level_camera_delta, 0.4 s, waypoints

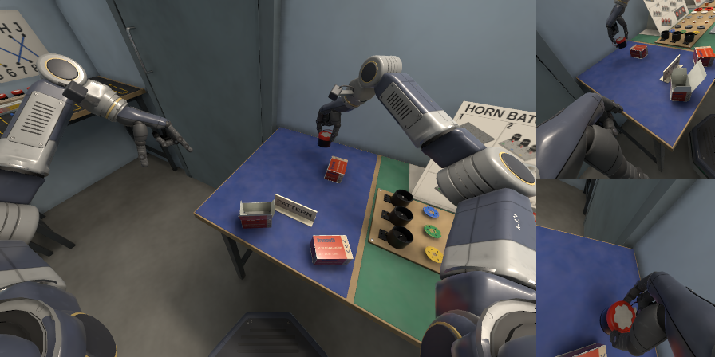R 203 344 552, 2 100 -9, -46 9 89, 29, tips 15 16 124, 15 75 125, 6 44 64, -10 41 57, -22 41 52. L -274 307 387, 20 93 -31, -85 0 -53, 72, tips 15 12 123, 15 -105 124, 6 -44 74, -10 -40 66, -21 -39 59. Base. Head 0 46. Camera 470, 0 72 70, 100 0 0

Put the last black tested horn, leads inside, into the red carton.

R411482470493516496485t501513498i501488498m500501499r500502498l500501499 L500500500500500500499t500500501i500499500m500500500r500500499l500499499 B500500500 E501500
